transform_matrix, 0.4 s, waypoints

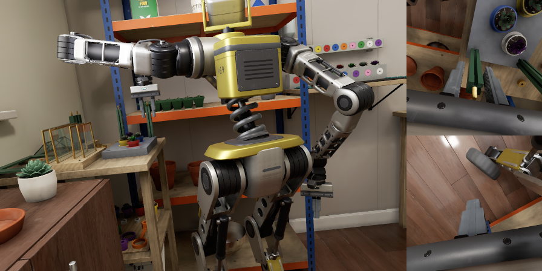R -24 -271 528, -9 11 -99, 64 77 3, 0. L 355 238 954, 0 0 -100, 34 94 0, 32. Base. Camera -790 424 1033, 93 -34 -17, -36 -93 -10
right matrix: -0.766 0.637 -0.085 -0.024 0.627 0.770 0.113 -0.271 0.138 0.033 -0.990 0.528; gripper: 0.000
left matrix: -0.940 0.341 0.000 0.355 0.341 0.940 0.001 0.238 0.000 0.001 -1.000 0.954; gripper: 0.032
base: 0.000 0.000 0.000

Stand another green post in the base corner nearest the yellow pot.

right matrix: -0.766 0.637 -0.085 -0.024 0.627 0.770 0.113 -0.270 0.138 0.033 -0.990 0.528
left matrix: -0.940 0.341 0.000 0.355 0.341 0.940 0.001 0.238 0.000 0.001 -1.000 0.961
